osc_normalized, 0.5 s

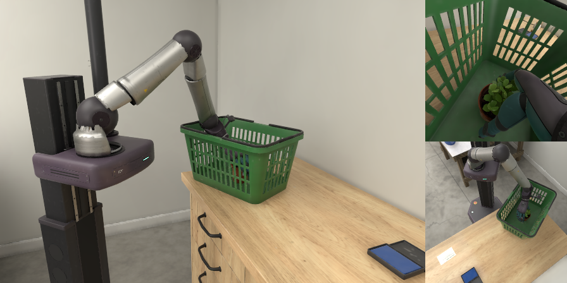R 355 472 69, 12 31 -95, 93 -36 0, 96, tips 15 -13 123, 21 105 124, 4 107 125, -12 107 122, -28 102 103. Camera 713 -664 527, -38 88 -28, 92 40 0

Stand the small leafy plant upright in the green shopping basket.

[-0.024, -0.061, 0.187, 0.000, 0.000, 0.000, -1.00, 0.000, 0.000, 0.000, 0.000, 0.000, 0.000, 0.000, 0.000, 0.000, 0.000, 0.000, 0.000, 0.000, 0.000, 0.000]
